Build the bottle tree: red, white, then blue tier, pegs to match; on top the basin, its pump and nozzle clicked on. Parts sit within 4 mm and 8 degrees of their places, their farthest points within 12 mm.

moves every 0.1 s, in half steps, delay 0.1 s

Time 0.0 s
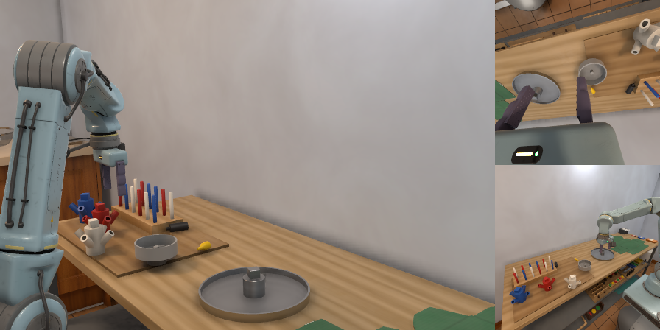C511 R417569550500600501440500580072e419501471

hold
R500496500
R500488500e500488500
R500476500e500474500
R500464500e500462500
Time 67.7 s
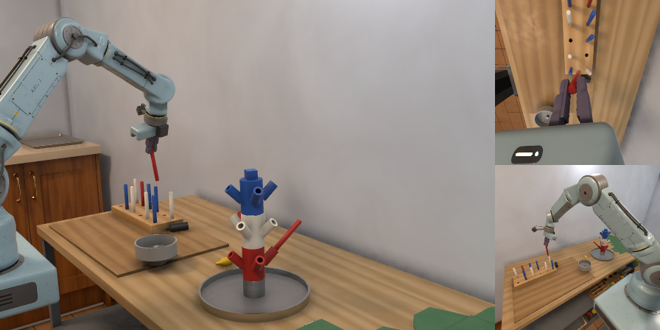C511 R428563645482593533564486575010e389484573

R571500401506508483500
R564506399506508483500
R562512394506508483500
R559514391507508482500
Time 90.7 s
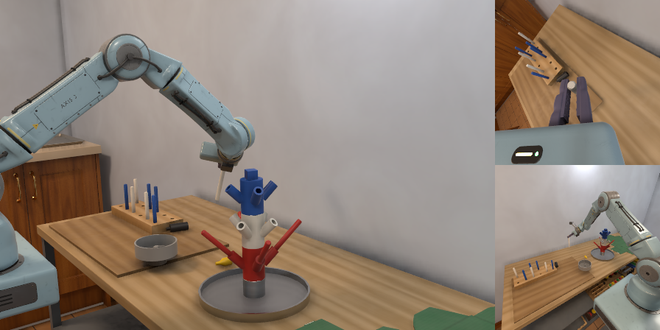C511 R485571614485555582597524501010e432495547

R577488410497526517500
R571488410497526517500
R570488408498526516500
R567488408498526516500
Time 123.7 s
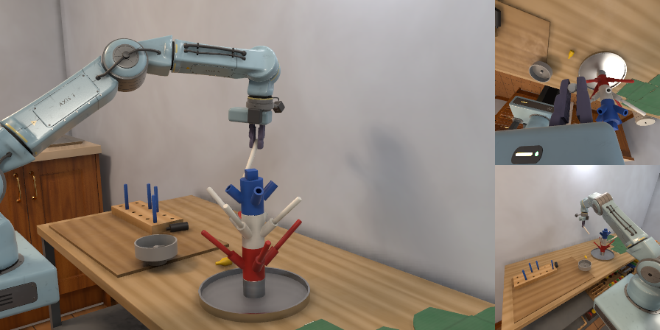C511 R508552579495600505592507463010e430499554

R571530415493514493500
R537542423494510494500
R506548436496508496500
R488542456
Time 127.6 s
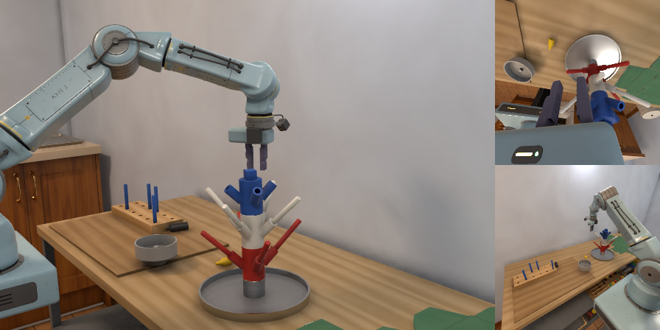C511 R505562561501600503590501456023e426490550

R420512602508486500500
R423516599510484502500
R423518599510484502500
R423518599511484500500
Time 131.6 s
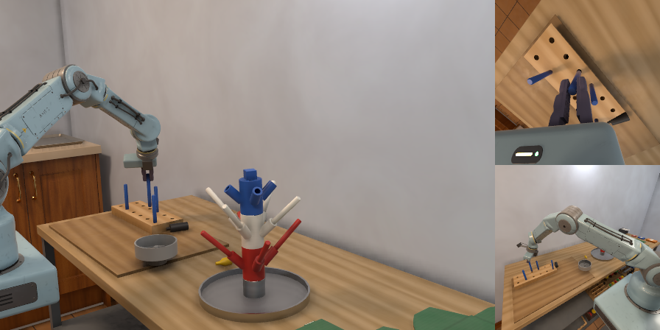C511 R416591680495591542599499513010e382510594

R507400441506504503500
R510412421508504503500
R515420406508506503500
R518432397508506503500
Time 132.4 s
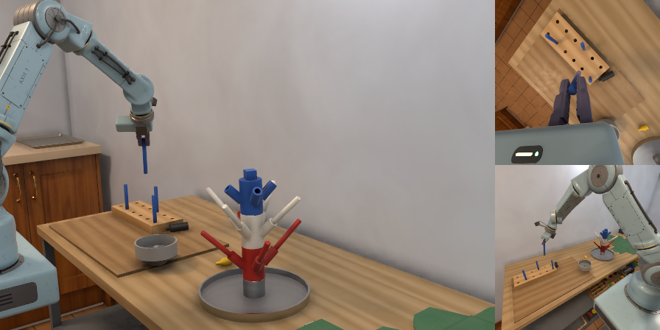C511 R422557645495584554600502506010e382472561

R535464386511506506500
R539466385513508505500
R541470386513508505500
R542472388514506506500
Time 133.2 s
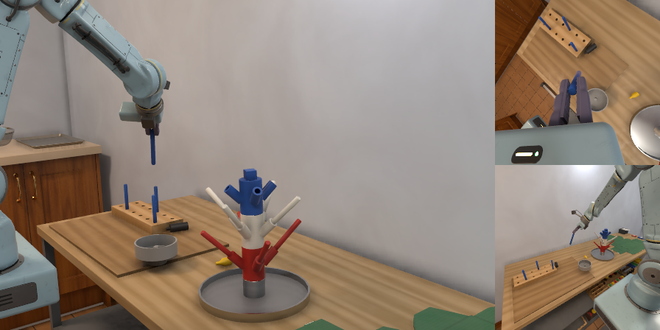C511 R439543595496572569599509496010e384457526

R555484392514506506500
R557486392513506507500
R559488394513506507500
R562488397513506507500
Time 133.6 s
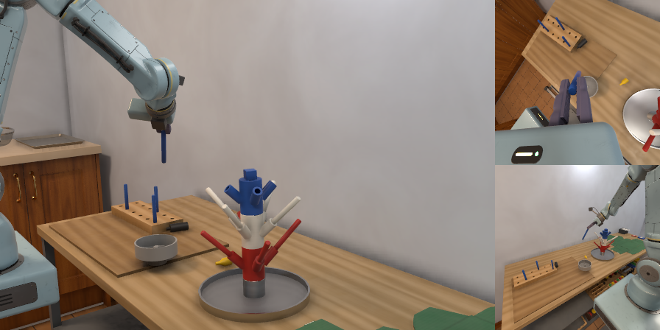C511 R450539570496564577599515493010e389457518

R563490395513506507500
R566492395513506505500
R567494397513504505500
R569494401513504507500
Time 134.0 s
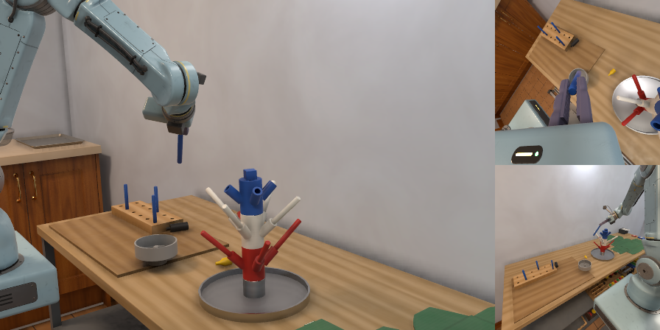C511 R464536546497556583597520490010e400461513

R571496401511504506500
R574498401511504506500
R577502404511504506500
R580504404510504504500
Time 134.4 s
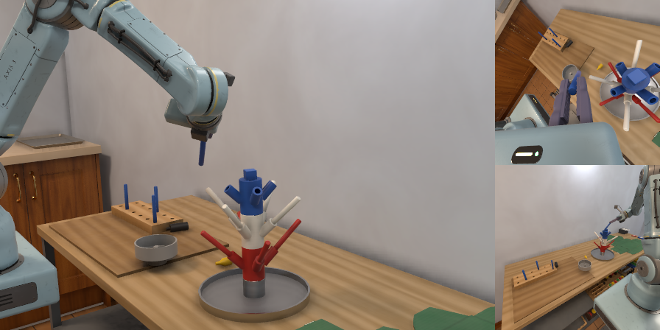C511 R480535524496548587596526490010e416469504

R581506408510504504500
R582508413508504506500
R582516421507502504500
R572520439504502502500
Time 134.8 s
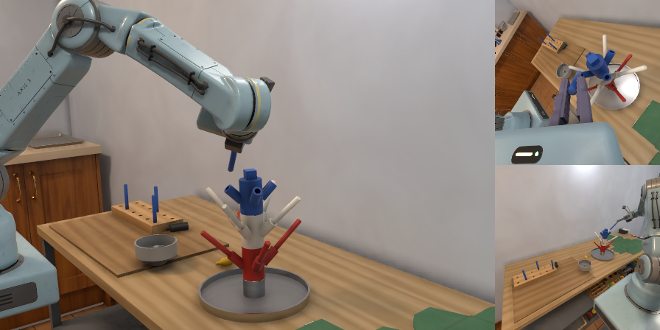C511 R498537503496542591594531489010e432483489

R553524469504502502500
R533528494
R512526513
R500522520
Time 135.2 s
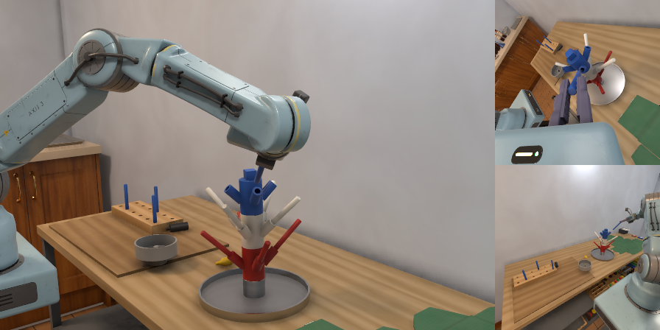C511 R510542494496539592594533490010e441497481

R497512514
R498504504
hold
hold
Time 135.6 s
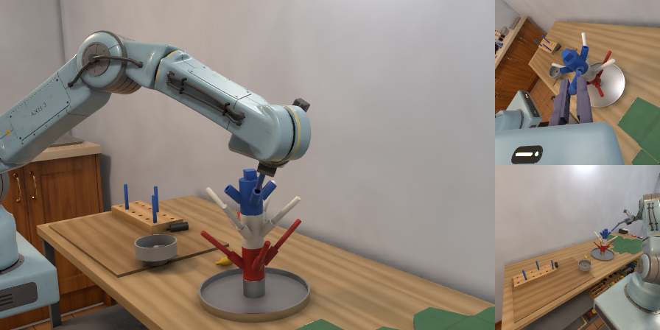C511 R510545497497539592594533489010e442497483

hold
hold
R500506506
R500514511
R498514513501500501500
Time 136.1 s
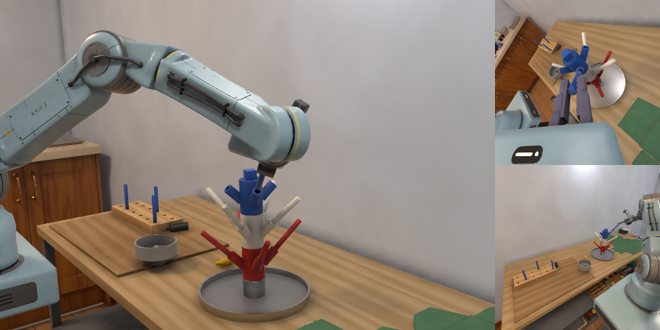C511 R510546498496539592594533489010e442497483

R497512511
R495510513
R495510515499500499500
R494516525496500499500
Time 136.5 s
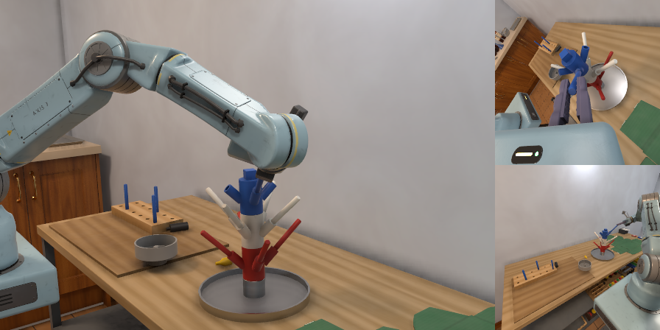C511 R509548501497538592594533489010e442497485

R494520537494500500500
R494524537
R495526530
R495520518
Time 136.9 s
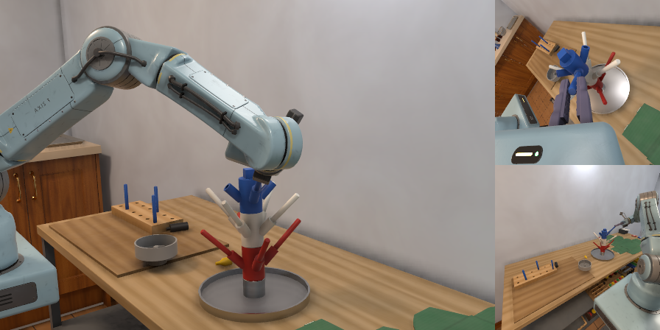C511 R508551506497540592594533489010e442496489

hold
R500510508
hold
R500510508
R497514514494500500500
R495516518
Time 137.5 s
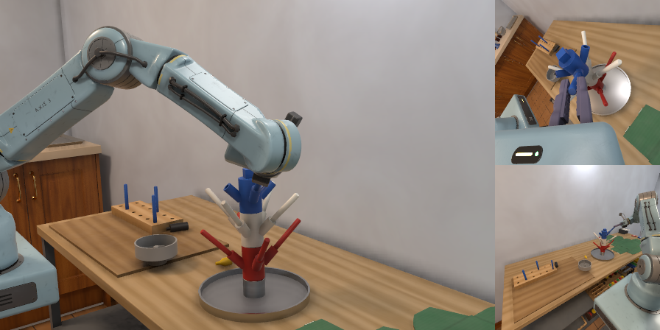C511 R508552507497540592594533489010e442495490

R495518518493500501500
hold
hold
hold
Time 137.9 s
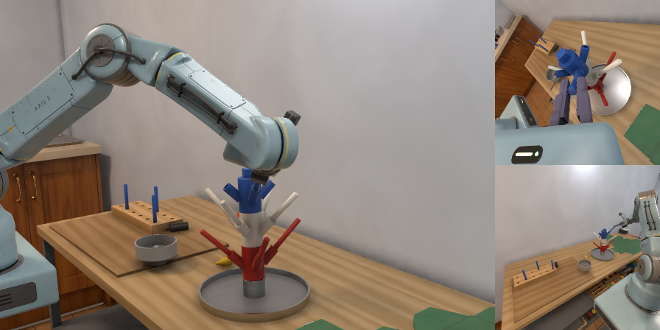C511 R507552508498541591594532487010e442494491

R507518496503498503500
R515518480510496504500
R513514482507498504500
R504508493501500501512
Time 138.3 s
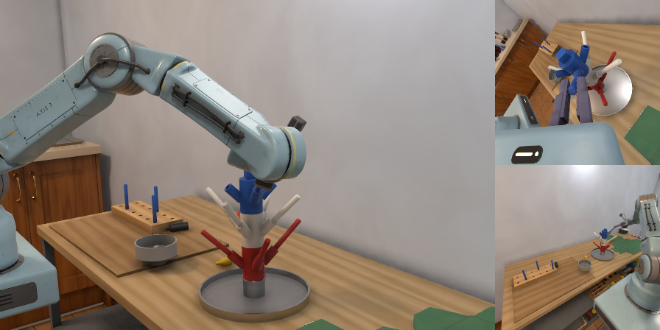C511 R509553505495536593593536491010e444498488

hold
hold
hold
R500498497
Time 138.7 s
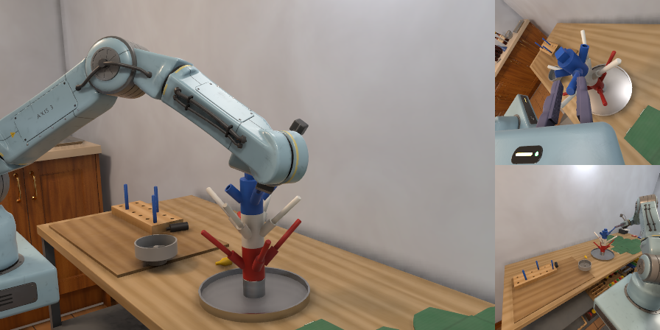C511 R509554505496536593593536491023e444500487

R503496486
R506492472
R504486455
R495484449499498499500
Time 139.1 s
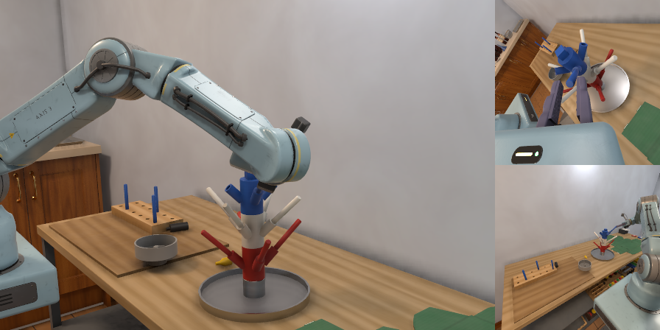C511 R510552500496536593593536490023e444500485

R472490465
R449498490500498497500
R427510523499496496500
R414520546497494494500
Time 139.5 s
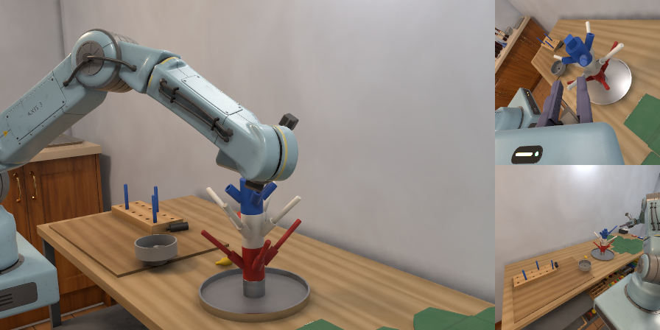C511 R502551495495537593594534491023e441497480

R412526568497492494500
R412530579496490493500
R418532585496490493500
R420534590496490493500
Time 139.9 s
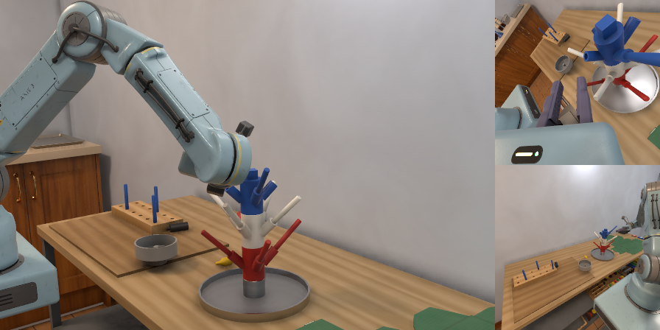C511 R483557510492539592596529496023e433484489

R425534592496488493500
R427534595497488491500
R433532598497488491500
R437532596497488491500
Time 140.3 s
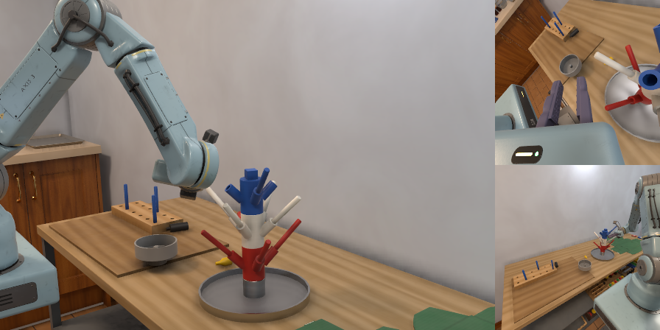C511 R466564531487542590597522504023e428478500

R440532599497488491500
R441534603497486491500
R447532601497486491500
R450534604497488491500
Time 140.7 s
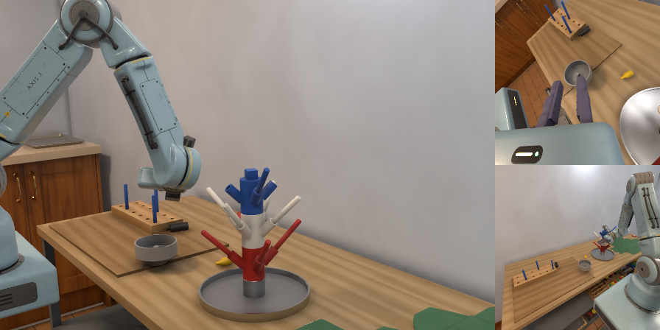C511 R453572553481544588598516513023e426477513

R454532605497488491500
R455532607497488491500
R458532609500488492500
R461532610500488492500
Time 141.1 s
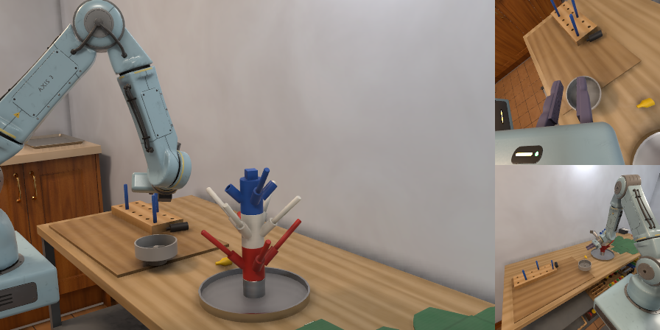C511 R443579577476547585597509522023e425479527

R467532612499488493500
R468532614499488493500
R474532614499490493500
R476532614500490494500
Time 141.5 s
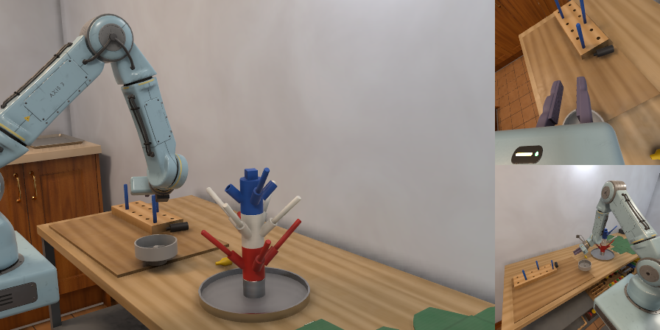C511 R436586602471549582595504531023e424484544

R479534614500492494500
R484534613500492494500
R485532606502494496500
R488530589500496497500
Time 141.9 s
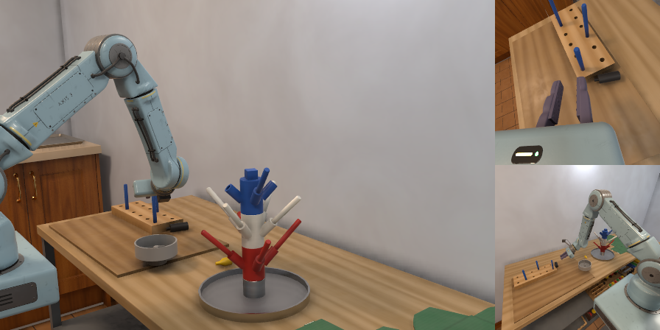C511 R431594627467550580593501537023e421494560

R487528568
R486526549501500499500
R485522534
R485518525500500500500
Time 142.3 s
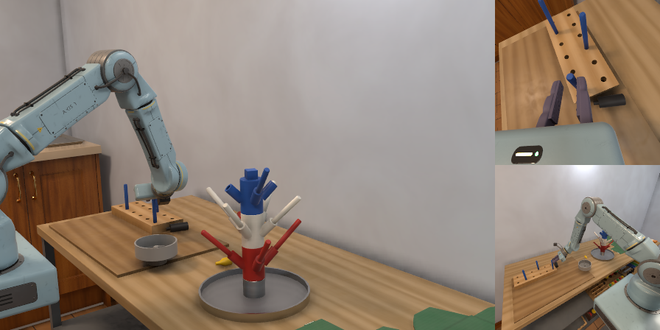C511 R428600641467550580592499539023e419502570

R493508513
hold
hold
R500500500
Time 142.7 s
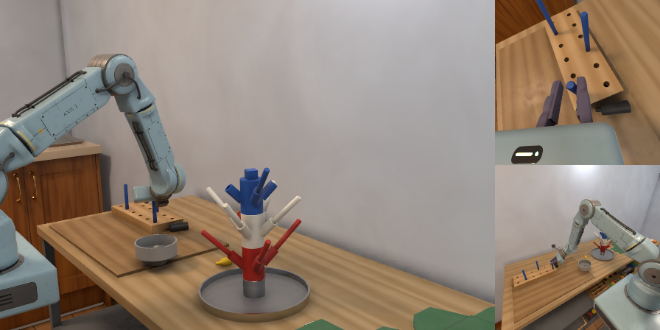C511 R426601643467550580592499539023e418504572

R500500500500500500477
hold
hold
hold
hold
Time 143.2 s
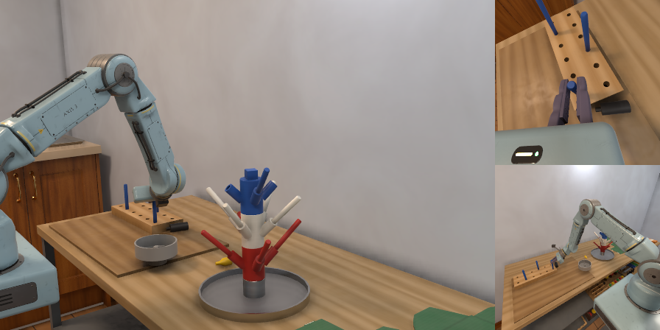C511 R426601643467550580592499539011e418504572

hold
R500498500
R500484500
R500468500
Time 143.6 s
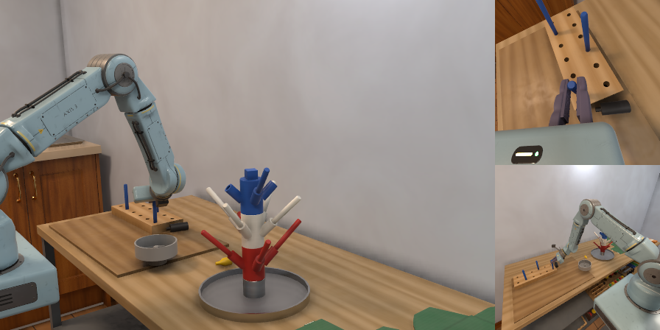C511 R426601643467550580592499539010e418504572

R501452499
R504438496499502501500
R519426482493504504500
R535418467489508505500
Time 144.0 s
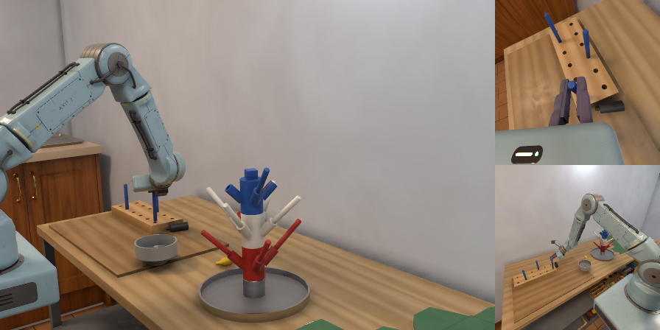C511 R427591643467550580593500538010e415497569

R552414453486512508500
R559418446484514510500
R566420442480516511500e475452460
R569426439479518512500
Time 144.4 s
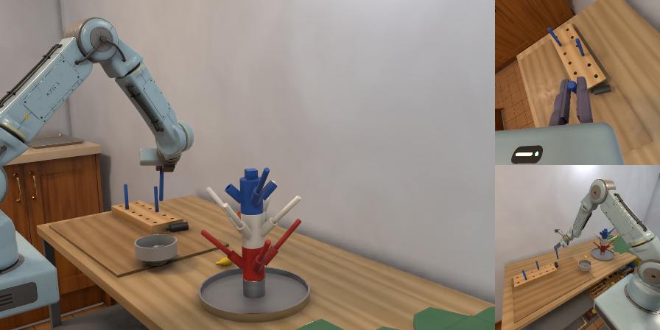C511 R437573633471557577595509529010e410483558

R571430438479522512500
R575434434477524511500
R575438434477526511500
R576446435477526511500
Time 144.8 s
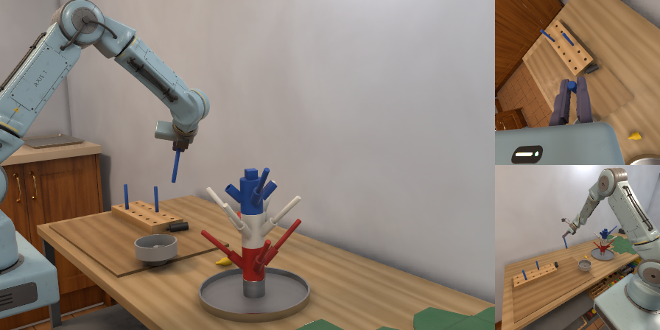C511 R453557619477567571597521511010e406475551

R579450432477528511500
R582452430477530511500
R579456429479532509500
R581460428479532507500
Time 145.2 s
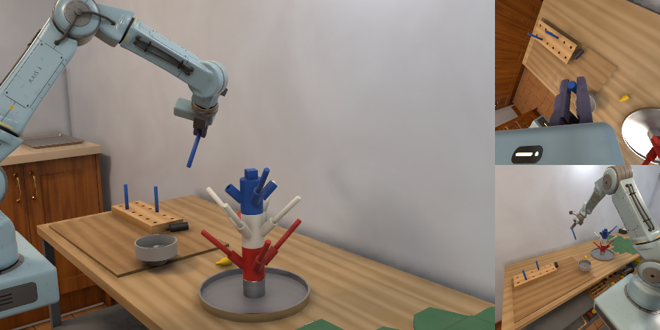C511 R470545604485577562595529486010e407474547

R584464428479532507500
R584468428481532507500
R586474425483534505500
R585478424484534504500
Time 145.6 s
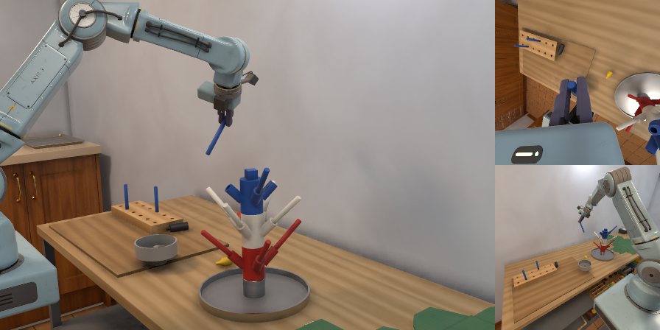C511 R488537587495585552586530459010e413476545

R588482424486534503500
R591486421484532501500
R589492420487532501500
R588498421489530500500
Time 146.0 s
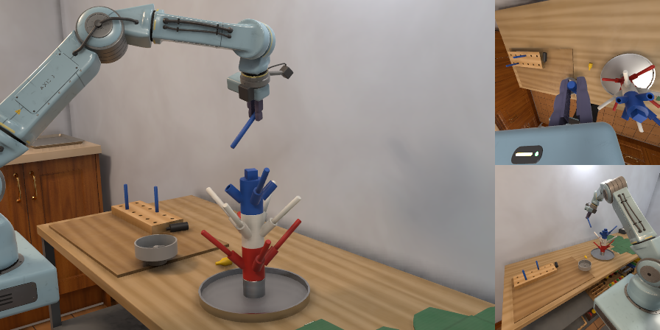C511 R508532570505591541571526435010e424484542

R588506418490528498500
R588516416492526497500
R579526418493524498500
R568536424493520498500
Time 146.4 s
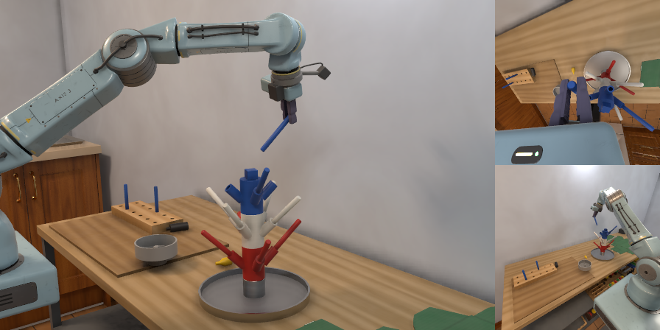C511 R527534552513594532555520419010e439497534

R539542440496514498500
R511542459499510499500
R491530479
R483524491
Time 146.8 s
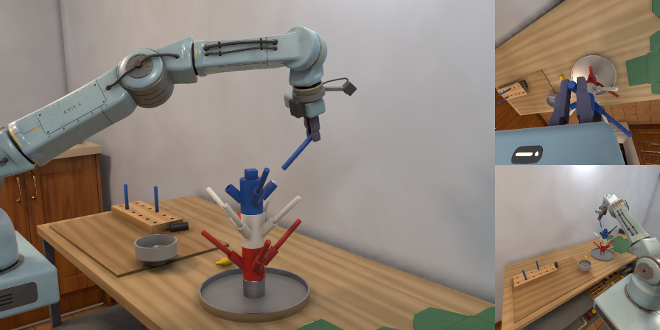C511 R536542538517595527545517412010e447505527

R487514498
hold
R499500499
hold
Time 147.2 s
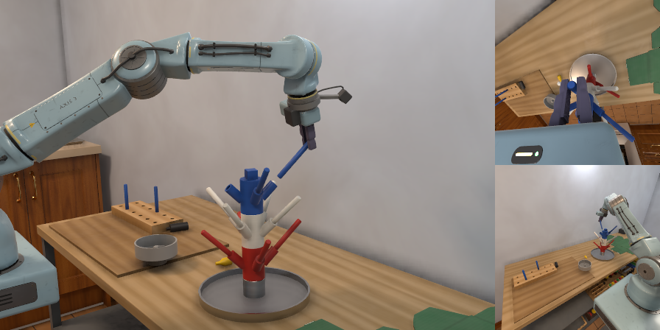C511 R534546537518595527545517412010e444501529

hold
R493510498
R486518494503498500500
R485514495
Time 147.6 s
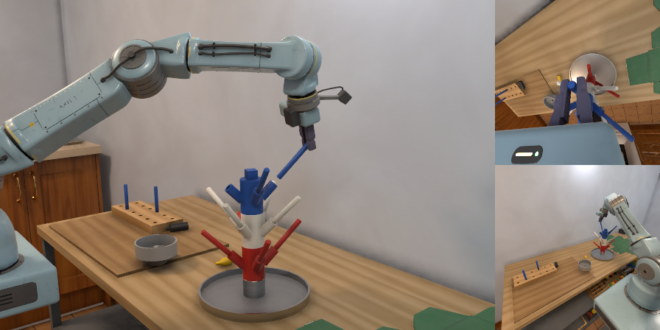C511 R533547536517595527545517412010e443500530

R486512494
R487510495
R489508497
R493508498
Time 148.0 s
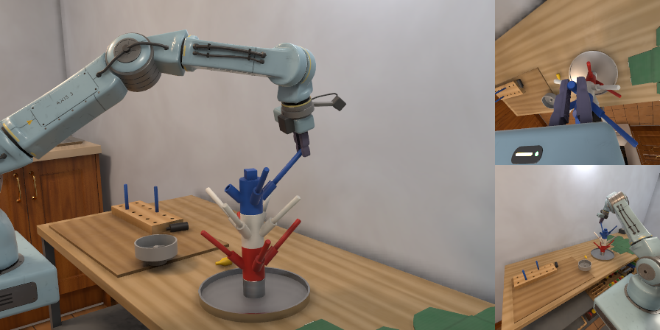C511 R530549535517594528545518413010e441497531

hold
hold
R492506497501500499500
R483508494
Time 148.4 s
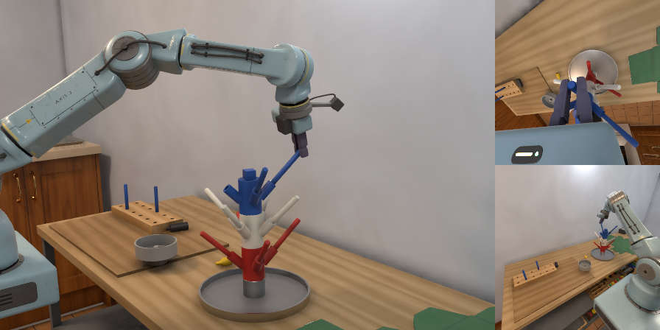C511 R529549535517594528545518413010e440496531

R480512494500500497500
R483516494
R489514497
hold
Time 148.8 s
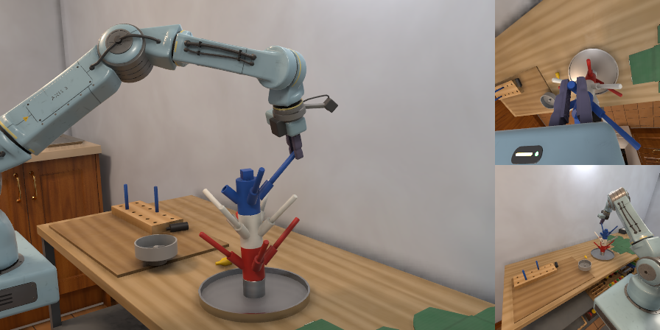C511 R526550534519594529546517413010e436492532

hold
R492510497501500499500
R485514495502500496500
R483516497
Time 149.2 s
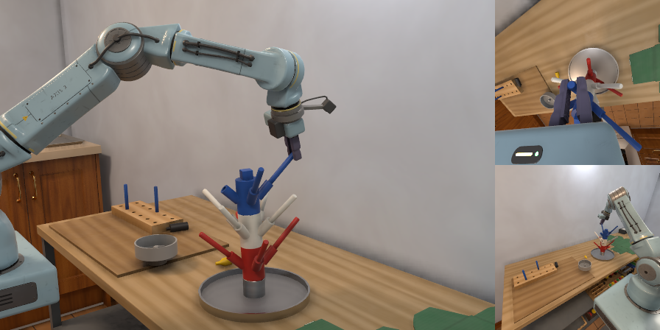C511 R525551534520593529546518413010e436491533

R486518497
R492514497
hold
R497510500
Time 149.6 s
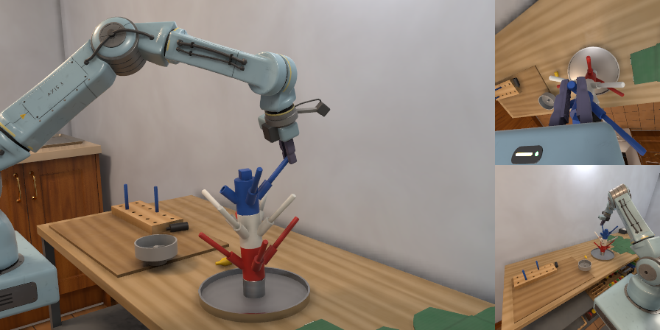C511 R523552533521593530546517413010e433489533

hold
R500512500
R513514502498500507500
R525518503497500511500
R521516502498500507500
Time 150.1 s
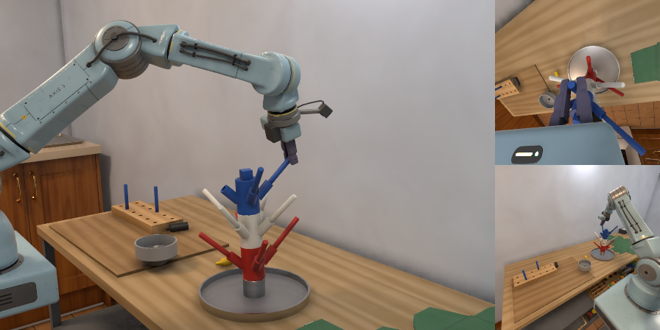C511 R524553534518594529546518413010e435491533

R508508500499500501513
hold
hold
R500500500
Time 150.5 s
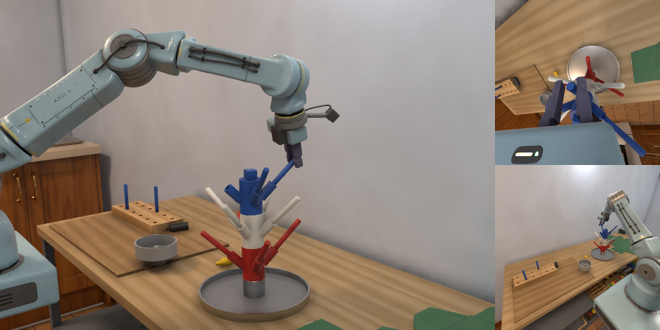C511 R526555534515595528545519413024e439495532

R499496499
R499486493
R499474487
R493464487
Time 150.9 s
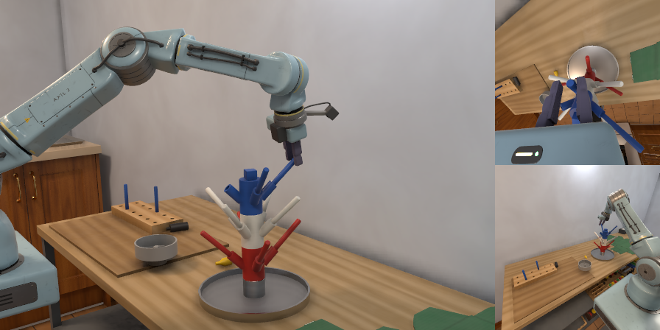C511 R526552532516595528545518413023e438494531

R487464495500498500500
R471472519500494500500
R455488546500490500500
R442502572499486499500e448466547
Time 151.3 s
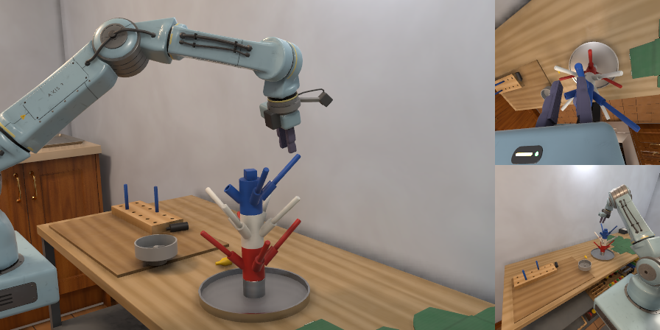C511 R521546534515595529548518414023e435490532

R432510585499482499500
R427518595499478499500
R429520593499474499500
R429524593499472499500
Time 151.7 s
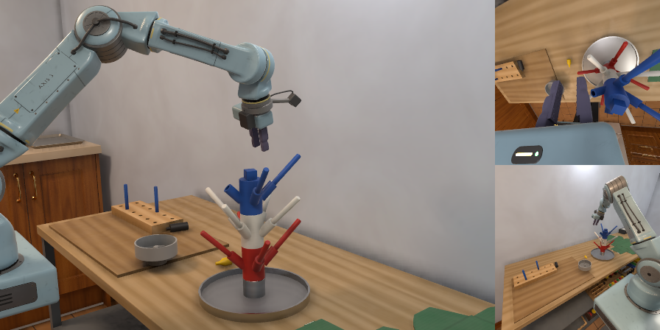C511 R506549554512595530561517422023e422482542

R430526595500470497500
R430526595500468497500
R432528593500468497500
R433528592500466497500
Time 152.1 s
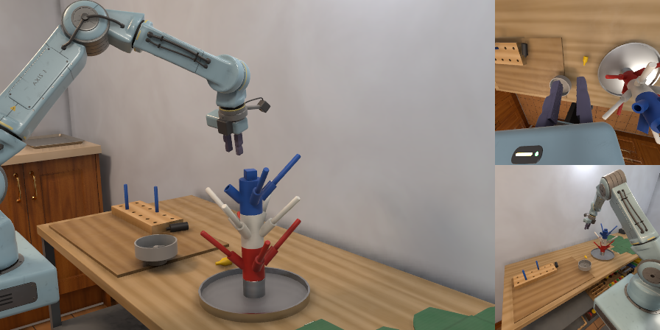C511 R491555575507595532578515439023e412478549

R433528592500466497500
R432532593502466496500
R433532592503466494500
R433532592503464494500
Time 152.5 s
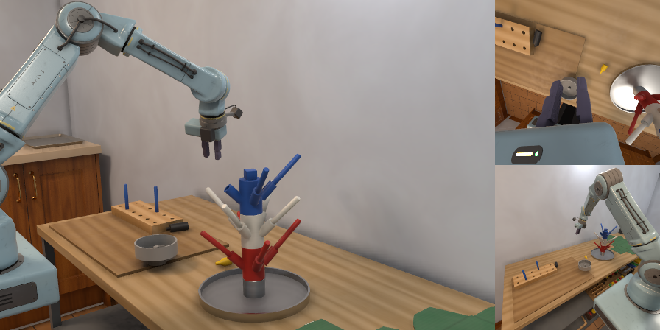C511 R476561595502594534591512461023e405478555

R433532592504464496500
R433534592504466496500
R436534592504466496500
R437534591504466496500
